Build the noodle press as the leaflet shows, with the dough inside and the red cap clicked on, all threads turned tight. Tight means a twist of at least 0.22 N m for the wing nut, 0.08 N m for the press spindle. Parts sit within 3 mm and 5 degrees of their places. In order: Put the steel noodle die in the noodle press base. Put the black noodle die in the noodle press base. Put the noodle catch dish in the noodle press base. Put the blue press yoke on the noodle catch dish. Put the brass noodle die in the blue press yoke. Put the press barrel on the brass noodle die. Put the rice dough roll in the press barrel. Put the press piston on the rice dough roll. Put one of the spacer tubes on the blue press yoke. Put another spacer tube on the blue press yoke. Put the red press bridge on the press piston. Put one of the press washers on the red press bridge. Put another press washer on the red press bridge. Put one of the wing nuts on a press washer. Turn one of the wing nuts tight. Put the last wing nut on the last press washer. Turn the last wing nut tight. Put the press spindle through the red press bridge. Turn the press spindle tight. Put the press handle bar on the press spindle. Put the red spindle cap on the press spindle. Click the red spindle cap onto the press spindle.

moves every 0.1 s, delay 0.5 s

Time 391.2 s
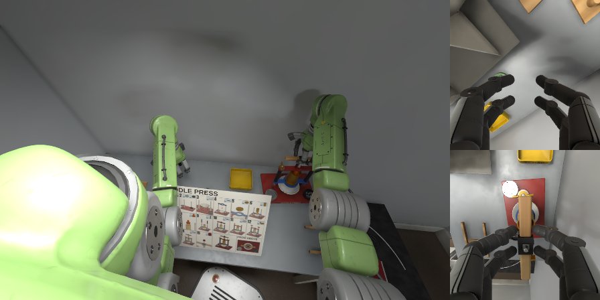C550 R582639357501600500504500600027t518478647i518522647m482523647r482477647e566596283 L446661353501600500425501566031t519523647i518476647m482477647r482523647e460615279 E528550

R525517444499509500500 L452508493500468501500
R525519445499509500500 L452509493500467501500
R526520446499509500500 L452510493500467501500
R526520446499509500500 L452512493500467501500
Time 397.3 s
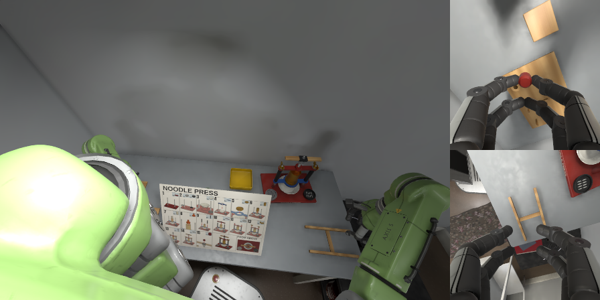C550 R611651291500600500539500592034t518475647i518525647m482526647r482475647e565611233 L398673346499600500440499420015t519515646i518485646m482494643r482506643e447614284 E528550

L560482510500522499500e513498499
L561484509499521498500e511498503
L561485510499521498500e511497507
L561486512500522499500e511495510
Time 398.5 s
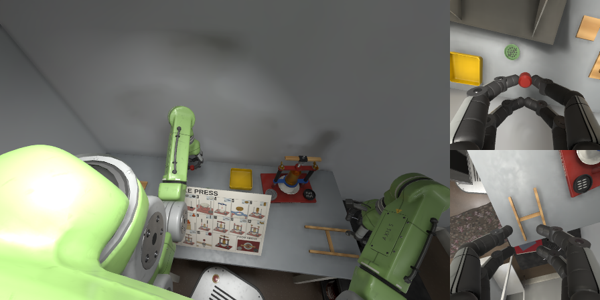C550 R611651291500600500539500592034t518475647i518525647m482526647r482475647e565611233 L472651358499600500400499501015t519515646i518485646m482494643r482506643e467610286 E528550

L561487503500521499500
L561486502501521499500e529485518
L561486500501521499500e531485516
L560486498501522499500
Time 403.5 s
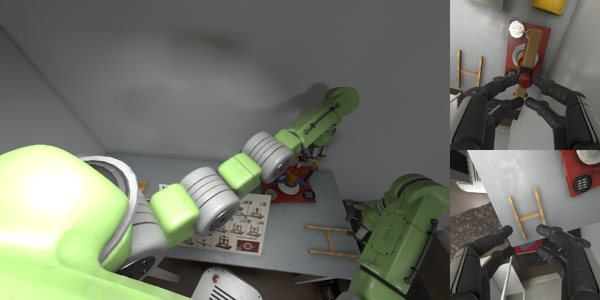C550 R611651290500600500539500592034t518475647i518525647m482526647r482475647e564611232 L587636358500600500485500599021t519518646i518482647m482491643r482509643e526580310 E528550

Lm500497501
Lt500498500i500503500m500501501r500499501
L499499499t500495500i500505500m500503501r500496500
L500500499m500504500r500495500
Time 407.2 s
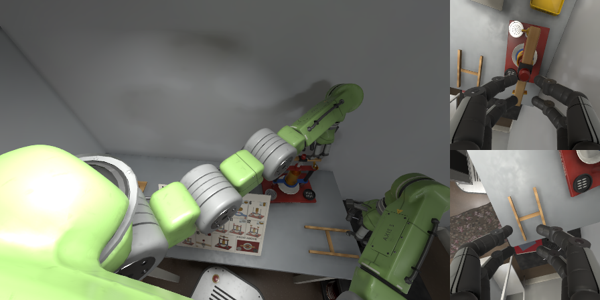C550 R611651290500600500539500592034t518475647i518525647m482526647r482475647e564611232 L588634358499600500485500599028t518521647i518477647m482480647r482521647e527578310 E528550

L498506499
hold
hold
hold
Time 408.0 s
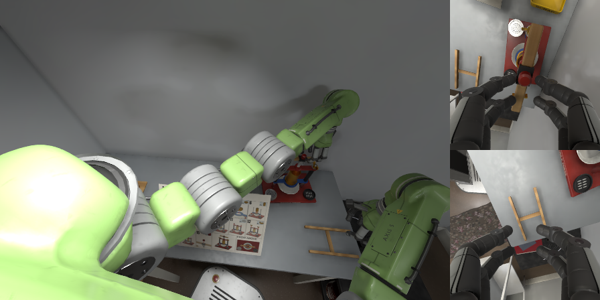C550 R611651290500600500539500592034t518475647i518525647m482526647r482475647e564611232 L588639358500600500485500599028t518522647i518478647m482478647r482522647e527580310 E528550

Lt500497498i500505498m500505498r500495498
Lt500493497i500509496m500508496r500491496
Li500510496m500509496r500491496
L497498499t500491497i500511496m500508497r500492497
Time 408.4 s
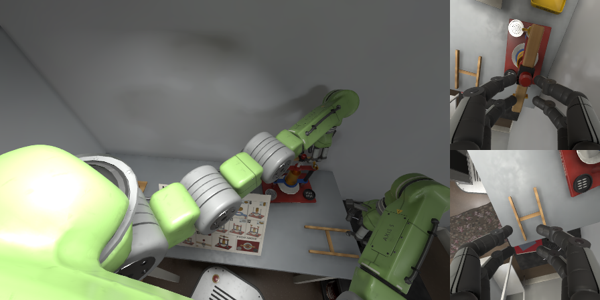C550 R611651290500600500539500592034t518475647i518525647m482526647r482475647e564611232 L587639358500600500485500599020t518518647i518482647m482482647r482518647e526581310 E528550

L497496499i500511496
L498495499t500491497i500512496m500504499r500496499
Lt500490497m500504499r500496499
L498496498i500514495
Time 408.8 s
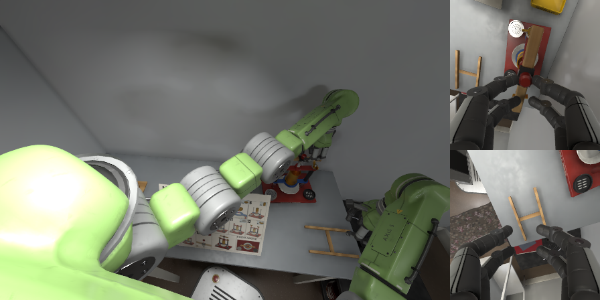C550 R611651290500600500539500592034t518475647i518525647m482526647r482475647e564611232 L587639358500600500485500599016t518516646i518485646m482489644r482510644e526581310 E528550

hold
Lt500492497i500511496m500502500r500498500
Lt500495498i500507498m500501500r500499500
Lt500498499i500502499m500501500r500499500
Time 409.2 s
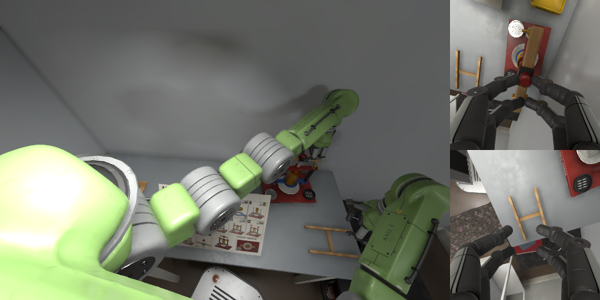C550 R611651290500600500539500592034t518475647i518525647m482526647r482475647e564611232 L587638358500600500485500599015t518516647i518484647m482493643r482506643e526581310 E528550

L498496498t500501500i500499500m500500499r500500499
Lt500501500m500499500r500501500
L497497498t500502500i500498500m500498500r500502500
L497491499t500502500i500497500m500497500r500503500
L495483499t500505500i500494500m500492501r500508501
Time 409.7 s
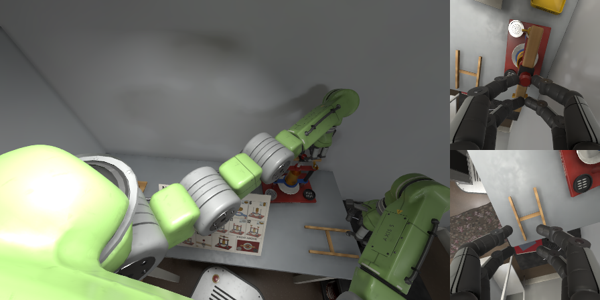C550 R611651290500600500539500592034t518475647i518525647m482526647r482475647e564611232 L587638358500600500485500599016t518516647i518484647m482493644r482507644e526581310 E528550

L485476497t500509500i500490500m500485502r500515502
L472473495t500513499i500486499m500480502r500520502
L459472495m500483501r500517501
L452473495m500489501r500511501
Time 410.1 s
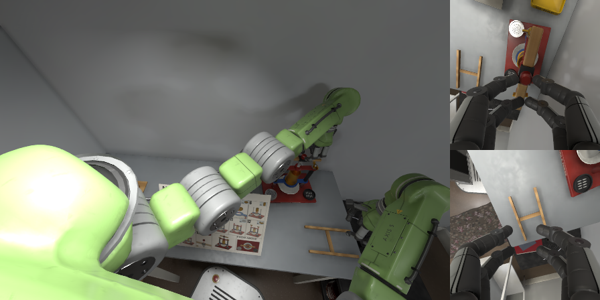C550 R611651290500600500539500592034t518475647i518525647m482526647r482475647e564611232 L587636358500600500485500599021t518519647i518482647m482491644r482509644e526580310 E528550

L452476494r500506501
L457479494
L467484495m500499500
L476489496m500499500
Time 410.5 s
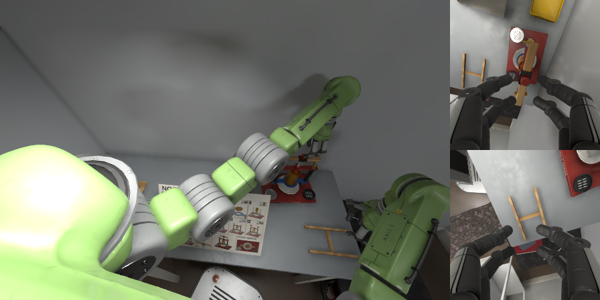C550 R610651290500600500539500592034t518475647i518525647m482526647r482475647e564611232 L578625357500600501485499599046t518531647i518469647m482473646r482527646e519581308 E528550

L487494497
hold
hold
hold
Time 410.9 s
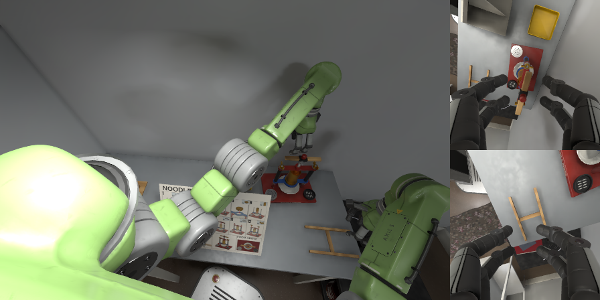C550 R611651290500600500539500592034t518475647i518525647m482526647r482475647e565611232 L562616355501600501485499599050t518533646i518467646m482468647r482533647e509580304 E528550

L498500499
hold
hold
hold
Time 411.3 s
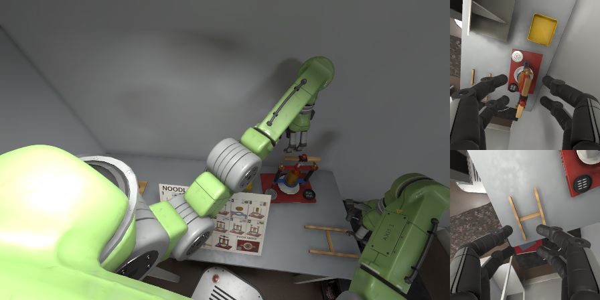C550 R611651290500600500539500592034t518475647i518525647m482526647r482475647e564611232 L559615354500600500485500599050t518533646i518467646m482467647r482533647e506578303 E528550

hold
hold
hold
hold
hold
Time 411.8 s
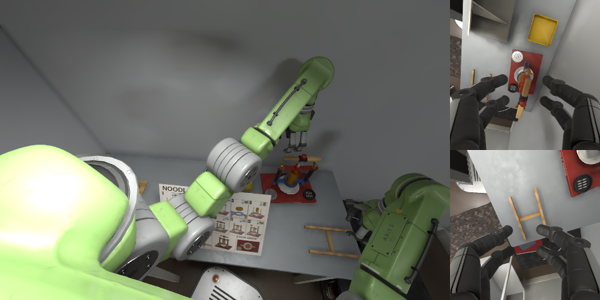C550 R611651290500600500539500592034t518475647i518525647m482526647r482475647e565611232 L558615354500600500485500599050t518533646i518467646m482467647r482533647e506578303 E528550

hold
hold
hold
hold
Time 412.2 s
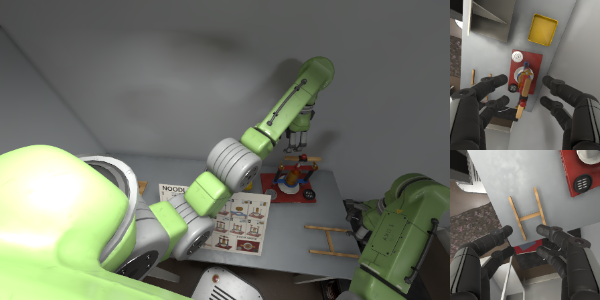C550 R611651290500600500539500592034t518475647i518525647m482526647r482475647e564611232 L558615354500600500485500599050t518533646i518467646m482467647r482533647e506578303 E528550

hold
hold
hold
hold
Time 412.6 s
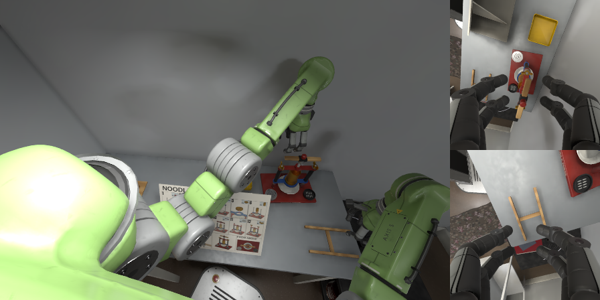C550 R611651290500600500539500592034t518475647i518525647m482526647r482475647e564611232 L558615354500600500485500599050t518533646i518467646m482467647r482533647e506578303 E528550

done
